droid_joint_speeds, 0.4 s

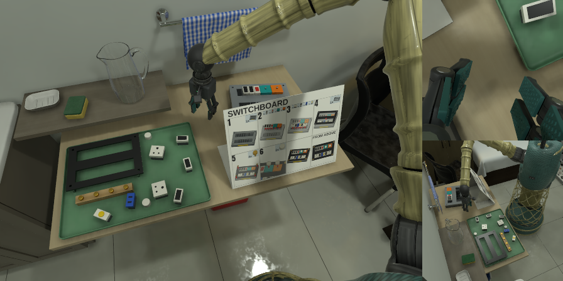R joints 139 40 14 101 -53 -53 -73, 730 -431 121, -1 0 -100, 100 9 -1, 60. Torso joints 561. Base. Camera 367 64 800, 31 -47 -82, -83 -55 0

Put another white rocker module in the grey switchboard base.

[-0.22, -0.18, 0.34, 0.04, -0.09, 0.00, -0.51, 0.46, 0.003, 0.000, 0.000, 0.000]
